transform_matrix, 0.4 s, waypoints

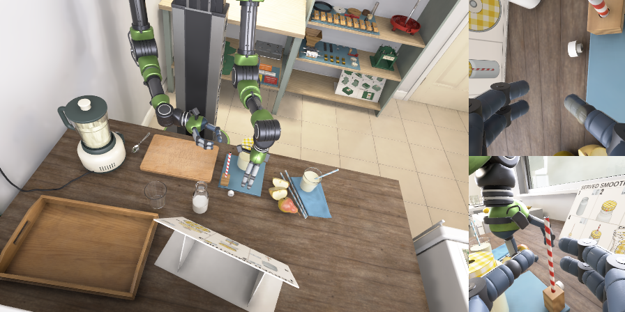R 502 204 184, 63 77 0, 77 -63 0, 25, tips 0 -22 146, 12 21 147, -12 21 147. L 597 358 106, 55 -13 -83, -82 13 -56, 36, tips 0 27 145, 12 -26 147, -12 -26 147. Base. Camera 1220 289 1010, -63 0 -78, -15 98 12
right matrix: -0.001 0.773 0.634 0.502 0.002 -0.634 0.773 0.204 1.000 0.002 -0.001 0.184; gripper: 0.025; thumb: 0.000 -0.022 0.146; index: 0.012 0.021 0.147; middle: -0.012 0.021 0.147
left matrix: -0.185 -0.817 0.546 0.597 -0.982 0.132 -0.135 0.358 0.038 -0.561 -0.827 0.106; gripper: 0.036; thumb: 0.000 0.027 0.145; index: 0.012 -0.026 0.147; middle: -0.012 -0.026 0.147
base: 0.000 0.000 0.000

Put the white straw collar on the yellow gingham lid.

right matrix: -0.001 0.773 0.634 0.502 0.002 -0.634 0.773 0.204 1.000 0.002 0.000 0.184; gripper: 0.026
left matrix: -0.695 -0.647 0.312 0.607 -0.717 0.653 -0.243 0.340 -0.046 -0.392 -0.919 0.085; gripper: 0.037; thumb: 0.000 0.028 0.146; index: 0.012 -0.027 0.147
